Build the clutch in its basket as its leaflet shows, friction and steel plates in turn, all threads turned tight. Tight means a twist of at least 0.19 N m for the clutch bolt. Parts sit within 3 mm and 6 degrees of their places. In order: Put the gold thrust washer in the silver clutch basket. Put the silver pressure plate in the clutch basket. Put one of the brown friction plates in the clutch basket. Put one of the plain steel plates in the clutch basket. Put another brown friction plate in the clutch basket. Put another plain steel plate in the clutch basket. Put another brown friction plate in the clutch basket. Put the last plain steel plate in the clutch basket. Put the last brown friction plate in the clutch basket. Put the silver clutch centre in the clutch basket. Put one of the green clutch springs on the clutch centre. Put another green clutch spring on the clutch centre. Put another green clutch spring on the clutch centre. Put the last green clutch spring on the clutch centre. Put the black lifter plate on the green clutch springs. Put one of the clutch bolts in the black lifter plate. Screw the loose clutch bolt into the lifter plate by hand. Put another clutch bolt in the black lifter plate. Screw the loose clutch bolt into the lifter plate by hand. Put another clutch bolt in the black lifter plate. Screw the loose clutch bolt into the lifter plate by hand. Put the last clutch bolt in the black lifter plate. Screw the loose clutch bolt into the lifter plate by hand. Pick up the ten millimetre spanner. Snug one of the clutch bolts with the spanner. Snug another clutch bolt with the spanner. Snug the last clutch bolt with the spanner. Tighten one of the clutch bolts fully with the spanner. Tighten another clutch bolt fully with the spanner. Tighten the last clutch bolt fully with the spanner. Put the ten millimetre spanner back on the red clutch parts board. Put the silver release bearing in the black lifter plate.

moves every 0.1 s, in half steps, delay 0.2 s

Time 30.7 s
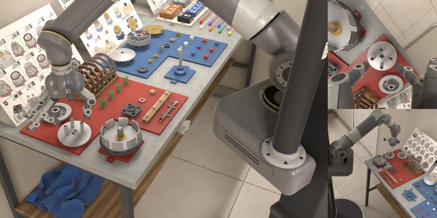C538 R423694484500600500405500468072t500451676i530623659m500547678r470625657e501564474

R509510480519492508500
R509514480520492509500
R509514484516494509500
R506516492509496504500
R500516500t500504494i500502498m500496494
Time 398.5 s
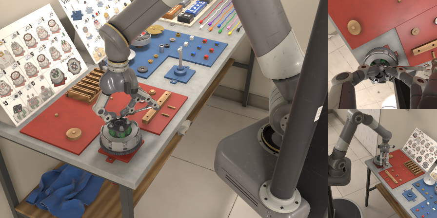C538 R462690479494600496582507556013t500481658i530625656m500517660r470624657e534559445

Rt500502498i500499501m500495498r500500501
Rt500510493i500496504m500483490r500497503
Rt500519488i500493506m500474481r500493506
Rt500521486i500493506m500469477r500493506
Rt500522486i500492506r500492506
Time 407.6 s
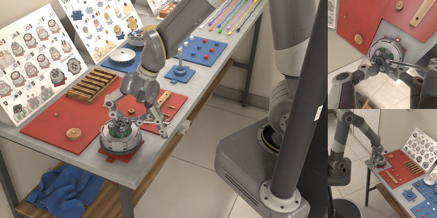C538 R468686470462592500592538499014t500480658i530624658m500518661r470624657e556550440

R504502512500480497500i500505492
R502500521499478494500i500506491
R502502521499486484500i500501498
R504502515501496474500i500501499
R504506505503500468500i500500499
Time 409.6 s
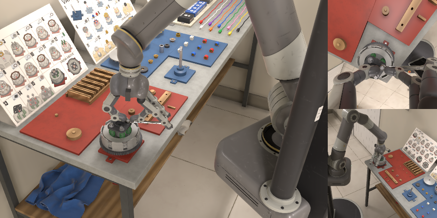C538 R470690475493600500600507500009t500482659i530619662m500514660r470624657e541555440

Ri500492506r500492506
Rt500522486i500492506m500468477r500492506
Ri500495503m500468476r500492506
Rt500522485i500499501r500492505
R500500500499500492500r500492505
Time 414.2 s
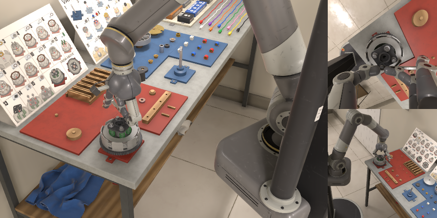C538 R470688475502600500452501588008t500483659i530602674m500514661r470594677e540556448

hold
R501502498
R501504498
R500504500
R500504500
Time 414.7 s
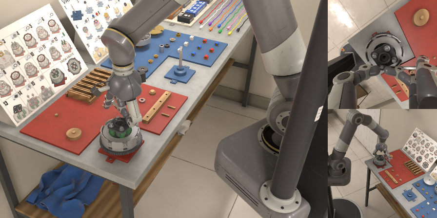C538 R470689475502600500452501588008t500483659i530602674m500514661r470594677e540557448

hold
hold
Rt500518488i500506497m500471480
Rt500508496i500502499m500487493
Rt500499500i500499500m500500501
Rt500498500m500502500
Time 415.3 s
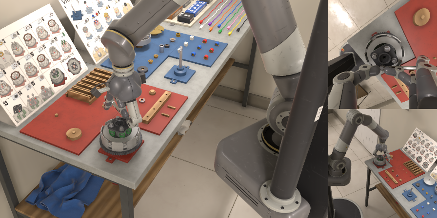C538 R470690475502600500452501588008t500483659i530603674m500514661r470594677e539557449

Rt500496500i500498501m500503500
Rt500496500m500504499
Ri500508495r500510495
Rt500500499i500515490m500501499r500519490
Rr500523486
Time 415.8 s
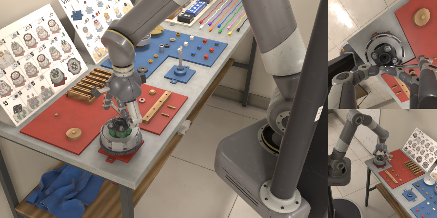C538 R470690475502600500452501588013t500480659i530602674m500517661r470594677e540557449

R500494500494494498500i500512491r500518487
R500488500488490496500i500507494r500509493
R500488500483494493500i500505495r500508494
R500490497476498488500i500505496
R500492497473500483500r500503497
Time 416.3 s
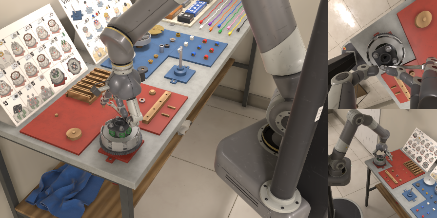C538 R470688475503600496449506586015t500480658i530618663m500518660r470619661e539557450

R501496498471500482500
R504498498474500484500i500505496r500502498
R507500500481500489500i500504496r500504496
R519500508487506494500i500503497
R531500515495518497500
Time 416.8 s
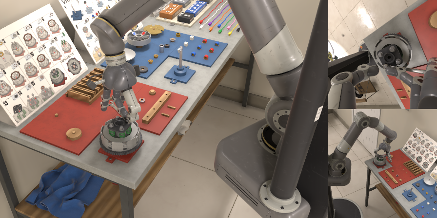C538 R471686473517595473451532581015t500480658i530622660m500518660r470621660e532563459

R529500508500540500500r500505496
R517500497501564498500
R512500494500580497500r500503497
R513500492501586498500
R513500489501588498500i500501499
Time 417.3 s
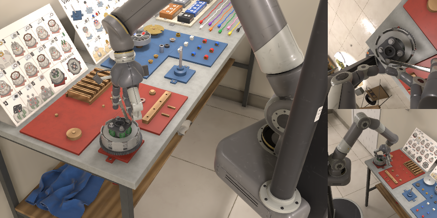C538 R475686474511593464474538589015t500480658i530624657m500518660r470624657e535562460

R509500484498590499500
R507500483498592499500i500502498
R507500483500594497500i500502498
R503500482498594499500
R501500481498594499500i500503498
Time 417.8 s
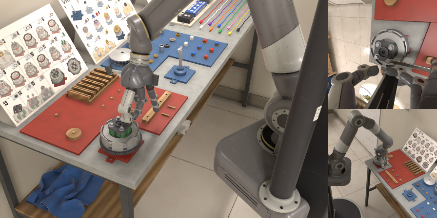C538 R473686471484592466540538583015t500480658i530623658m500518660r470625656e545555453

R501500478497592498500
R499500477497588498500i500504497
R497500476497580498500
R497502476497572498500i500504496
R497504476497566498500i500504496
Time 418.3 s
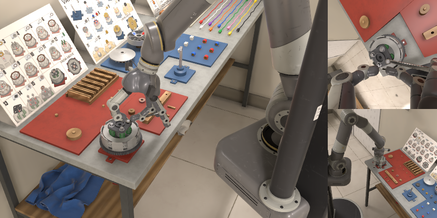C538 R470686470464592484584539537015t500480658i530624658m500518660r470625656e554551445

R497504476497564498500
R496504478494560498500
R495504479497550498500
R498506486500528497500i500504496
R503506492502502497500
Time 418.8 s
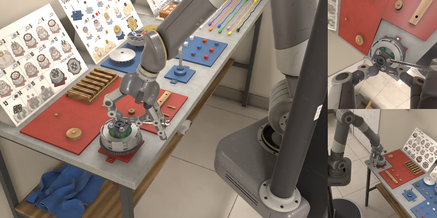C538 R468685470460592501592540494015t500480658i530625656m500518660r470625656e557550440

R506506499502488497500i500504496
R504504508500486497500i500504496
R505502521499484494500
R504502525500484490500i500497502
R503502520500488483500i500495504
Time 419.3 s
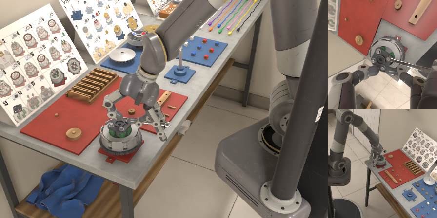C538 R468686469461592501592539500015t500480658i530629653m500518660r470625656e556550440

R502500514500496473500i500496504
R504504505502502467500
R506510499504502463500
R504508498503500475500
hold
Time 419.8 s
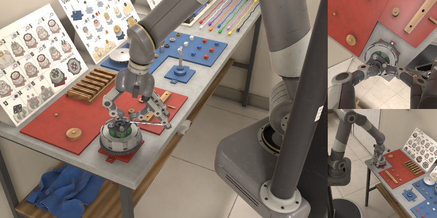C538 R470687474480598498598520508015t500480658i530626656m500518660r470625656e548553441

hold
hold
hold
hold
R502506501500514497500
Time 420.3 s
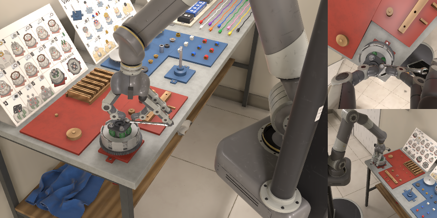C538 R470688474491600500599509508015t500480658i530625657m500518660r470625656e543554440

R499510502500524497500
R497510500500516497500
R502508501500506500500t500504500m500496500
R502504501t500505500m500495500
hold
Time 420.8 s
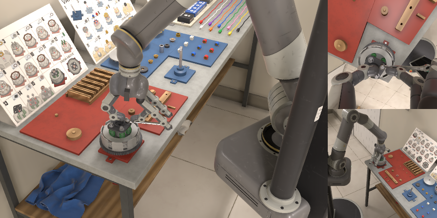C538 R470689474493600500600507497015t500480658i530625657m500518660r470625656e541555440

Rt500499500m500495500
Rt500503498i500499501m500493497r500498502
Rt500511493i500496504m500481489r500493506
Rt500519488i500492507m500472480
Rt500521486i500491507m500469477r500492506
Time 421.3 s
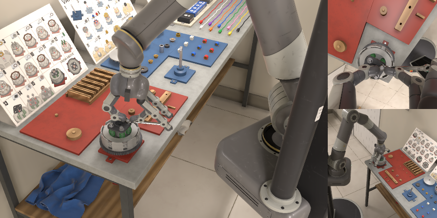C538 R470690474492600500600508496009t500482658i530625657m500514660r470624657e541555440

Rt500522485i500492507m500468476r500492506
Ri500492506r500492506
R500502500500500497500i500492505m500467476r500492505
R498502499499500492500i500492505r500492505
R497500500496500488500i500493504r500492505
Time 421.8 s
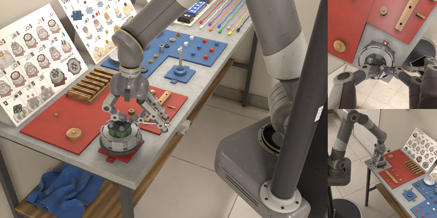C538 R470690474492600500600508496008t500483659i530613667m500514660r470612667e541555440

R497498500497500490500i500492505r500492505
R500496500i500493504m500467475r500492505
R500494500i500494503r500493504
R500492500
R500490500i500497501
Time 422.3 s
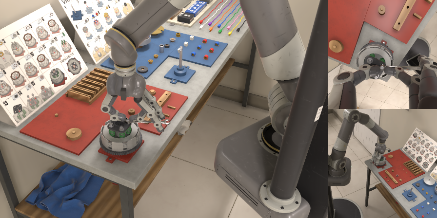C538 R470689474499600499600501496008t500483659i530601674m500514661r470600674e538556440

R500488500i500497501
R500492500
Ri500497501r500499500
hold
hold
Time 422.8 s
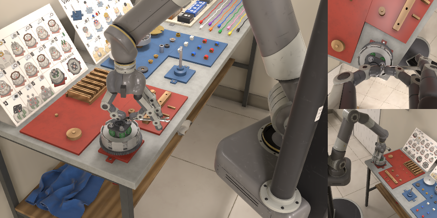C538 R470687474499600499600501496008t500483659i530595676m500514661r470597676e539556440

R501494498500478500500r500498500
R500492497500452500500
R498494496500426500500
R497498493500408500500
R496498492500400500500
R496498492500398500500
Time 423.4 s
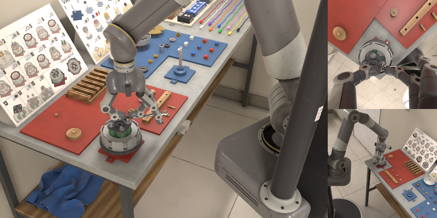C538 R470686474499600499595501530008t500483659i530594676m500514661r470594676e540555441

R497500493500398500500
R496500495500398500500
R497500493498398499500
R496500492501400498500
R496500492500400500500
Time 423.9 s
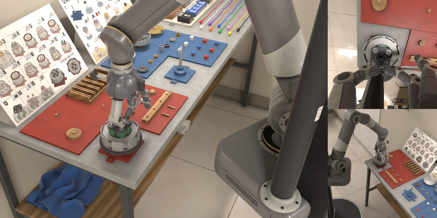C538 R469686472501600499527501596008t500483659i530594676m500514661r470594676e541556445

R497498493500398500500
R499500494500398500500
R497500493500398500500
R496500492500398500500
R497500493500398500500
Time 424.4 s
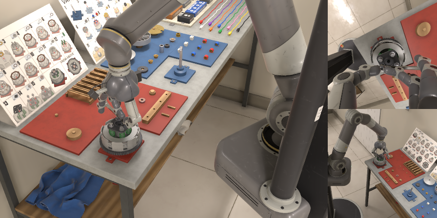C538 R468686470501600501434500575008t500483659i530594676m500514661r470594676e542556448

R497500493501400498500
R497498493501400498500
R497498493498398499500
R497500493498398499500
R496500495500398500500
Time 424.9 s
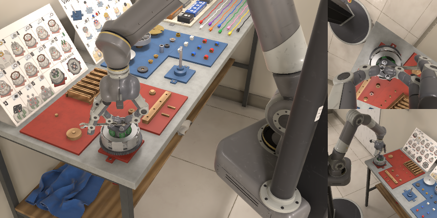C538 R467686468501600502401501486008t500483659i530594676m500514661r470594676e543556451

R497500493500398500500
R497500493500398500500
R497500493500400500500e506502509
R497500493500398500500
R497498493500398500500
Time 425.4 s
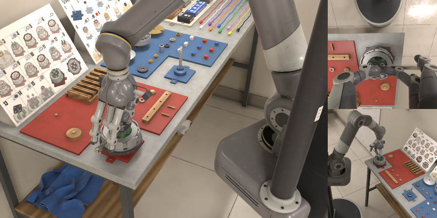C538 R466686466499600502459501409008t500483659i530594676m500514661r470594676e544556455

R497498493500398500500
R497500493498398499500
R497500493498398499500
R496500495499402502500
R496504495499422502500
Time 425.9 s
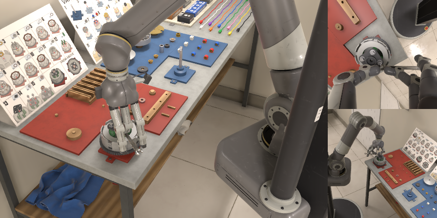C538 R465686464499600500554501416008t500483659i530594676m500514661r470594676e545557460

R498508496500444500500
R498504499500470500500
R500500500
hold
hold
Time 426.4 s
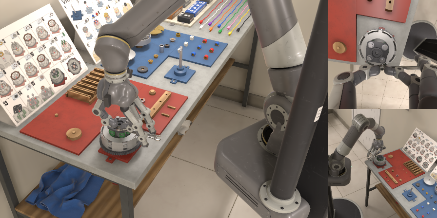C538 R465687463498600499594501467008t500483659i530594676m500514661r470594676e546559465

hold
R502500504
R504500508
R505502511
R505502511
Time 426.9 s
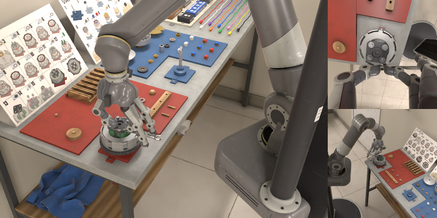C538 R465687463498600499594501466008t500483659i530594676m500514661r470594676e546559466

R505502511e504502512
R505502511e506504516
R503504507e502504511
R502504501e499502504
R501504498e499502502
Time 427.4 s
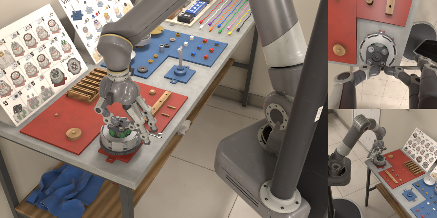C538 R466687466498600499594501466008t500483659i530594676m500514661r470594676e547560468

hold
R500502500
R498502499
R498504499
R500504500
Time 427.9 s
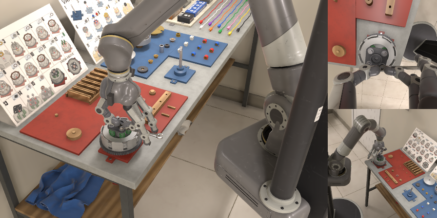C538 R466688466498600499594501466008t500483659i530594676m500514661r470594676e546560469

R500504500
R500504500t500521486m500467474
hold
hold
Rt500518489m500472480
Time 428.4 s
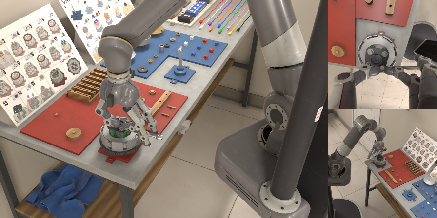C538 R466690466498600499594501466008t500483659i530594676m500514661r470594676e546561469

Rt500507496m500488494
Rt500499500m500501500
Rt500498500m500502500
Rt500496500m500504500
Rt500496500m500504500
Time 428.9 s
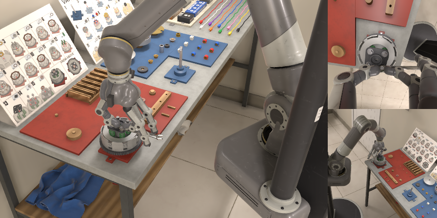C538 R466690466498600499594501466008t500483659i530594676m500514661r470594676e546561469

Ri500511494r500511495
Rt500499499i500516491m500501499r500518490
R500498500502498501500t500501499i500517491r500520489
R502494501504496505500i500514492r500516489
R502488501507492510500i500512492r500511492
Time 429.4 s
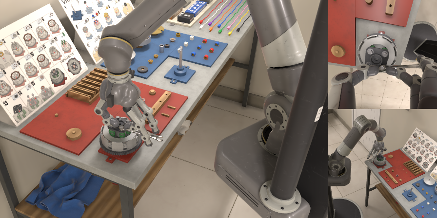C538 R466690466498600499594501466016t500479659i530602672m500518661r470603672e546561469

R502486501509494519500i500511492r500509493
R499488502509498526500i500508493
R498492503510500531500i500505495r500504497
R496494502510500531500m500499500
R496496499509500526500i500502498
